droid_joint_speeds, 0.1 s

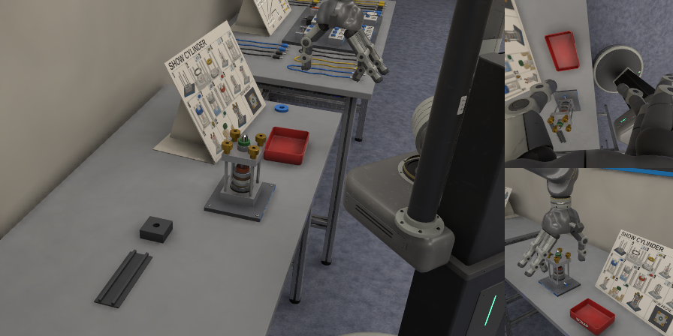R joints -51 -7 -49 118 -28 79 127, 446 -10 284, 0 0 -100, -82 -57 0, 111, tips 0 -71 176, 30 122 159, 0 63 178, -30 122 159. Torso joints 705. Base. Camera -653 909 824, 72 -46 -51, -51 -86 6

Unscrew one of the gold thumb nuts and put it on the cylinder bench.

[-0.19, -0.11, 0.26, 0.10, -0.10, 0.00, -1.01, 0.38, 0.000, 0.026, 0.001, 0.000, 0.000, 0.000, 0.000, -0.034, 0.001, 0.000, 0.000, 0.000, -0.001, 0.000, 0.000, 0.00]
